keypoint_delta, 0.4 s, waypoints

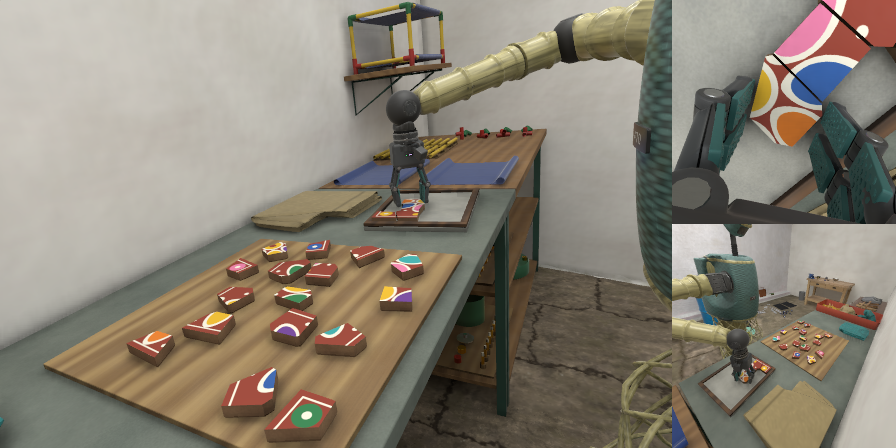R 160 303 1071, 0 100 0, -100 0 -4, 59. Base. Camera 344, -4 31 95, 99 13 0

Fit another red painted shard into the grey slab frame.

R486473479510500506491500494 B500500500
